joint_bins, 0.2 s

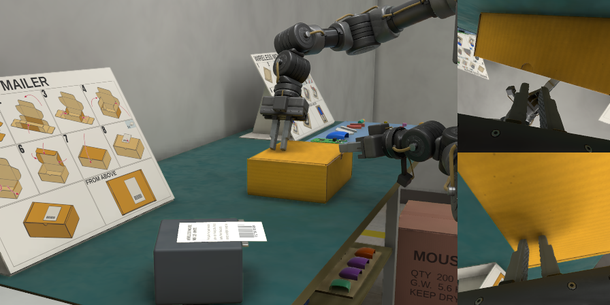R joints 67 23 -81 88 -64 -6 57, 531 -53 104, 1 47 -88, -100 2 0, 16. L joints -2 14 -78 116 52 -20 -9, 356 -40 113, 85 -48 -21, 49 87 0, 16. Torso joints 901. Base. Camera 86 1289 379, 39 -90 -20, -92 -39 -1

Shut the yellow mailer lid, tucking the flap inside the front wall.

127 127 127 125 129 129 126 37 127 131 128 132 128 127 127 37 128 128 128 128
